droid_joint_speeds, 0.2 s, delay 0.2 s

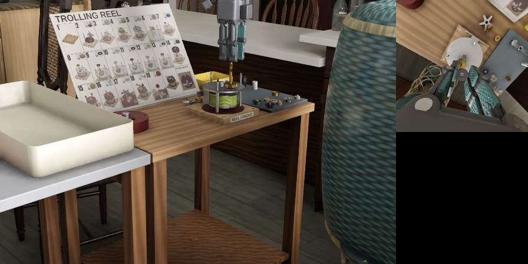R joints 149 33 48 121 -49 -68 52, 565 -98 174, 0 -1 -100, 16 -99 1, 25. Torso joints 438. Camera -363 1101 473, 62 -71 -33, -75 -66 1

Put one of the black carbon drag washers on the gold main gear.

[0.00, -0.02, 0.00, 0.03, 0.00, 0.03, 0.03, 0.82, 0.000]
